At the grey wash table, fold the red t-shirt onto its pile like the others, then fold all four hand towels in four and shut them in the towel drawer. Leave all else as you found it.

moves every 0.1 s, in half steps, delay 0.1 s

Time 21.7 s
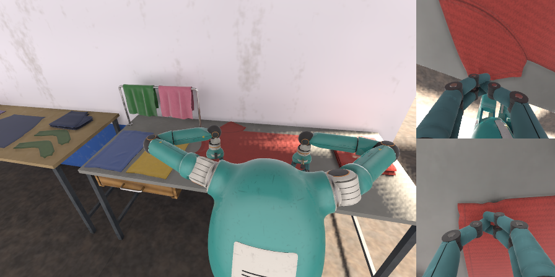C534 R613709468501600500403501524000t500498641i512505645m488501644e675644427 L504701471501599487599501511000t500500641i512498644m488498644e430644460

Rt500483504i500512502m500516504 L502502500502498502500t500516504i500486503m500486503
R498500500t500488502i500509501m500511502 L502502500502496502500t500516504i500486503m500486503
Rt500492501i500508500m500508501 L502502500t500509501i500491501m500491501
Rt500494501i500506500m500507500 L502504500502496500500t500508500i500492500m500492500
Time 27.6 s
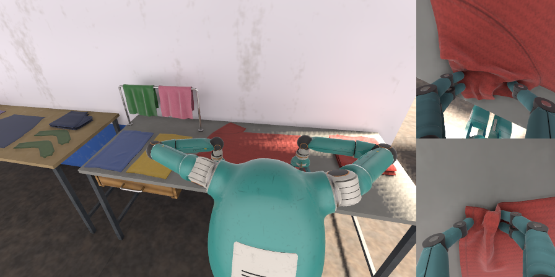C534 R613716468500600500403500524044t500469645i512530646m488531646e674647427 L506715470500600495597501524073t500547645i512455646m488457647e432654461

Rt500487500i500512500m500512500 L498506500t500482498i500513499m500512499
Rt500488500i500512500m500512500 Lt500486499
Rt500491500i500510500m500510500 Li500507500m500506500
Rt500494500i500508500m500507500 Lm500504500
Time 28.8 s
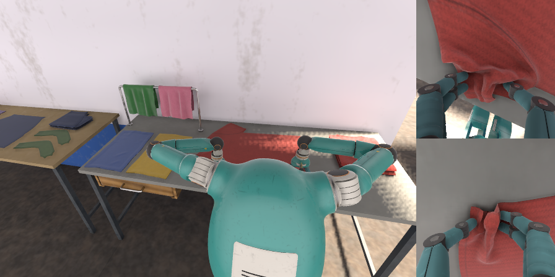C534 R613716468500600500403499524031t500478642i512527644m488527644e674648427 L505715470500600495597502524065t500542645i512460647m488459647e432654461

Rt500498502i500496501m500497501 L498504500i500496500
Rt500497502 Lm500501500
R504508499i500498501m500499501 L500506500t500495500i500503500m500503500
R504508499t500498501i500499501 Lt500490499i500508500m500506500
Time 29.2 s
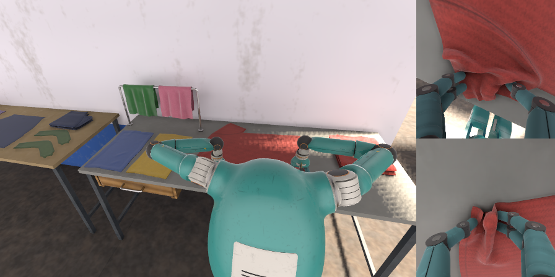C534 R612716468499600501403499524031t500477644i512525645m488525645e674648427 L505715470500600495597501524069t500544646i512457647m488459647e431654461

Rt500498501m500500501 Lt500485498i500511499m500509499
R504506499t500497501i500500501m500501501 Lt500482498i500513499m500512499
Rt500493501i500504501m500505501 Li500510499
Rt500487501i500510501m500511501 Lt500491500
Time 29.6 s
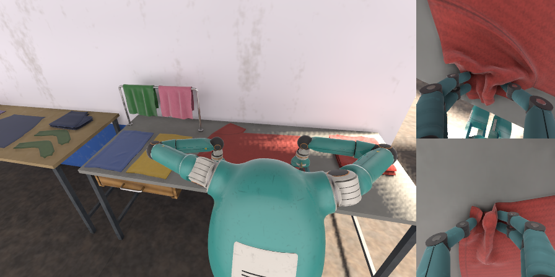C534 R613716468499600501403499524037t500473645i512527646m488527646e674648427 L506716470500600495597501524043t500531644i512470645m488471646e432654461

Rt500486501i500513501m500513501 Li500504500m500503500
Rt500488501i500512501m500512501 Lt500497500
R502506500t500491500i500509500m500510500 L496506499i500501501
Rt500493500i500507500
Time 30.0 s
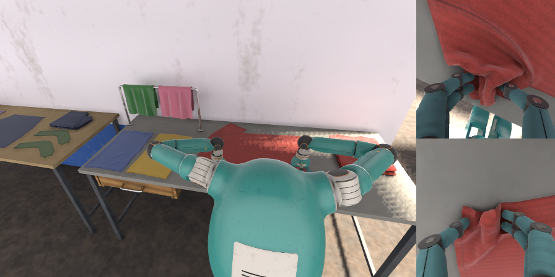C534 R613716468499600501403499524061t500460645i512539646m488538646e674647427 L506715470500600495597501524039t500529645i512473646m488473646e432654461

Rm500505500 Lt500499501m500499501
Rt500501500i500499500m500499500 Li500499501
Rt500511499i500491500m500492500 Lt500502501i500496501m500496501
Rt500521497i500484499m500484499 Lt500507500i500492500m500493500
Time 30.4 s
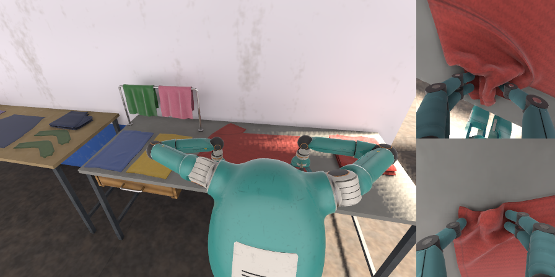C534 R613716468500600501403499524064t500460645i512541646m488540646e674647427 L506715470500600495597501524040t500530645i512473646m488471647e432654461

Rt500526494i500479497m500479497 Lt500509500i500490500m500492500
Rt500519495i500482497m500482497 L498506500t500509500i500491500
Rt500508499i500488499m500489499 Lt500506500i500493500m500496500
R502506500t500500502 Lt500505501i500495501
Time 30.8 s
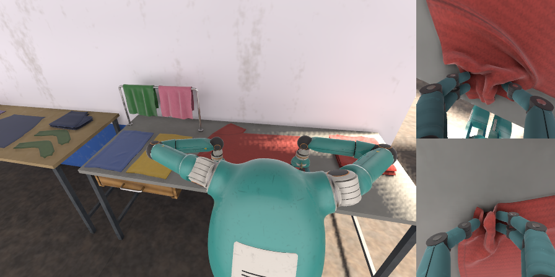C534 R613716468500600500403500524021t500484640i512522644m488521644e674648427 L505715470500600495597502524057t500538645i512464646m488464646e431654461

Rt500497503i500498501m500499501 Lt500503501i500496501
Rt500496502i500499501m500500501
Rt500497502 Lt500502501
Rt500497502i500500502m500501502 Lt500496500i500503500m500503500
R502508500t500497502i500501502 L500504500t500492499i500506499m500506499
Lt500489499i500508499m500508499
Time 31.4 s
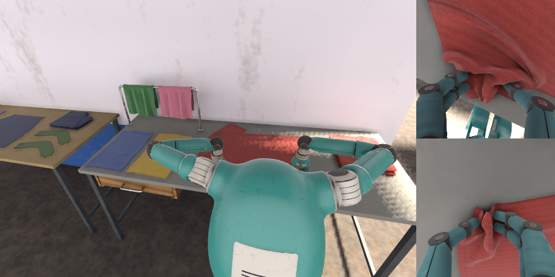C534 R613716468500600501403499524024t500480644i512521645m488520646e674648427 L505715470500600495597501524058t500539645i512463647m488465646e432654461

R502508500i500500501 L498506500t500491499
R504506499t500498501i500501501m500502501 Li500504500
Rt500494501i500505501m500506501 Li500503500m500502500
Rt500488501i500511501m500512501 Lt500497500i500501500
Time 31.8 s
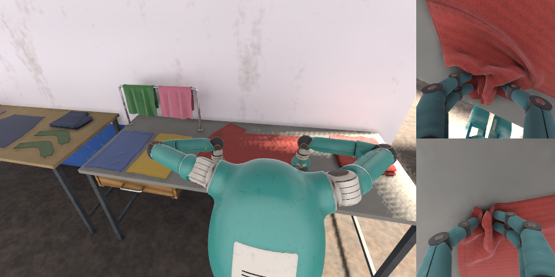C534 R613716468500600500403500524029t500477645i512523646m488522646e674647427 L506715470500600495597501524046t500534645i512469646m488471646e432654461

Rt500486501i500513501m500514501
R500506500t500487500i500512500m500513500 L498506498t500498501m500499501
Rt500490500i500509500m500510500
Ri500507500m500508500
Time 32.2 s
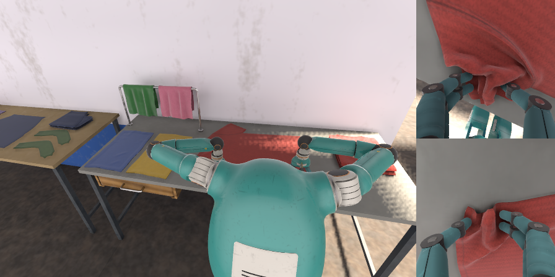C534 R613716468500600500403500524055t500462645i512535646m488535646e674647427 L506715470500600495597501524046t500533645i512469646m488470646e432654461

Rt500496500m500506500 Lt500499500
Rt500501500i500501500m500501500 Li500500501
Rt500510499i500493500m500492500 L498506498i500499501m500499500
Rt500520496i500485498m500484498 Lt500501500i500498500m500497500
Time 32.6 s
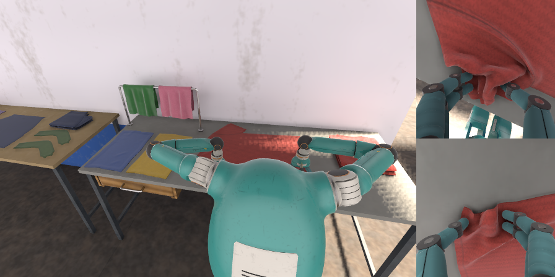C534 R613716468500600500403500524051t500466645i512535646m488534646e674647427 L506715470500600495597501524047t500534645i512469646m488470646e431654461

Rt500526493i500480496m500479496 Li500498500
Rt500520494i500481496m500482496 Lt500498500i500499500m500499500
Rt500509499i500488499m500489499 Lt500498500i500501500m500502500
R500504500t500500502i500495501m500496501 L498504500t500495500i500504500m500505500
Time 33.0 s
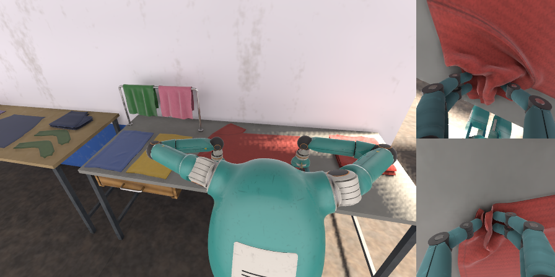C534 R613716468500600500403500524011t500488640i512516643m488516643e674648427 L506715470500600495597501524048t500534645i512469646m488469646e432654461

R500504500t500496504i500500502m500500502 Lt500492499i500507499m500507499
Rt500496503i500501502m500501502 L498506498t500491499m500506499
R502506500t500496503 Lt500494499i500504500
Ri500502502m500502502 Lt500496500
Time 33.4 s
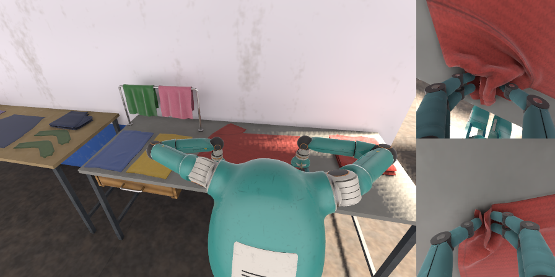C534 R613716468500600501403500524016t500483644i512516645m488516645e674648427 L506715470500600495597501524037t500529645i512475646m488475646e432654461

Rt500497502 Lt500498500
Rt500497501
R502506500t500493502i500506502m500506502 L498506500t500499501i500499501m500498501
Rt500489502i500511502m500511502 Lt500500501i500497501m500496501
R500506500t500488501i500512501m500513501 Lt500501501i500496501m500495501
Rt500489501i500511501m500512501
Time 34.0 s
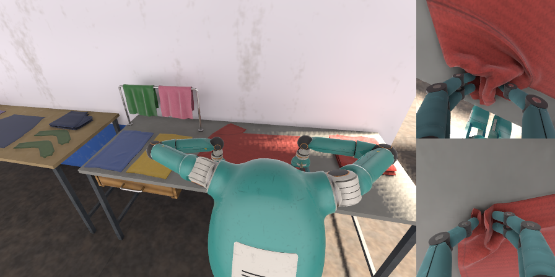C534 R613716468500600501403500524030t500476645i512523646m488523646e674647427 L506715470500600495597501524039t500529645i512474646m488473646e432654461

R500506500t500491501i500510501m500510501 Lt500502500i500496500m500498500
Rt500493501i500508501m500508501 Li500496500
Ri500507501 L498504498
Rt500501500i500501501m500501501 L498504500t500499500i500501500m500501500
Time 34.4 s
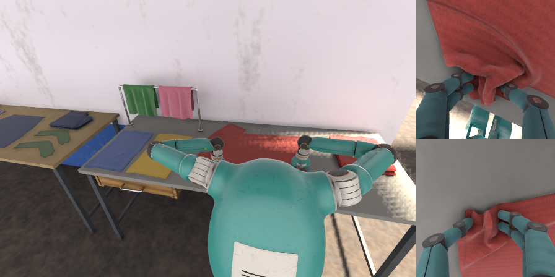C534 R613716468500600500403500524046t500468646i512531646m488531646e674647427 L505715470500600495597502524042t500530645i512470646m488471646e432654461

Rt500509498i500494499m500494499 L498506500t500494499i500505499m500505499
R500506500t500517496i500488498m500487498 Lt500489497i500510498m500509498
Rt500521493i500484496m500483496 Lt500486497i500511498m500510498
R500504500t500516495i500486497m500486497 Lt500486497i500511498m500510498
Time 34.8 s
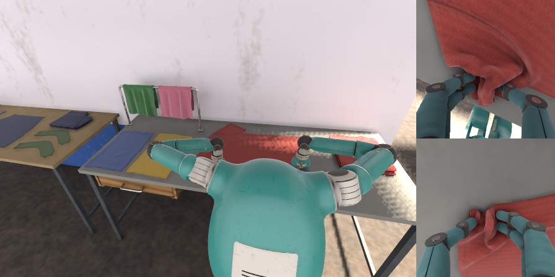C534 R613716468500600500403500524016t500486641i512519644m488519644e674648427 L505716470499600495597502524023t500520643i512480644m488479645e432654461

Rt500508498
R500504500t500499502i500497501m500497501 Lt500496500i500503500m500503500
Rt500496504i500500502m500500502 L500504500t500501501i500501501m500501501
R502506500t500495503i500501502m500502502 L500506500t500503502i500499502m500499501
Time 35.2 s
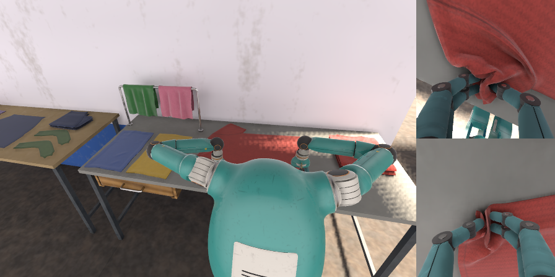C534 R613716468500600500403500524010t500488642i512515644m488514644e674648427 L505716470499600495597502524013t500514642i512484644m488484644e432654461

Rt500496503i500502502 Lt500504502m500499501
Lt500504502i500498501m500498501
Rt500497502m500502502 Lt500504502i500498501
Ri500502502 L500506500m500498501
Lt500504502i500497502
hold
Lt500504502m500498501
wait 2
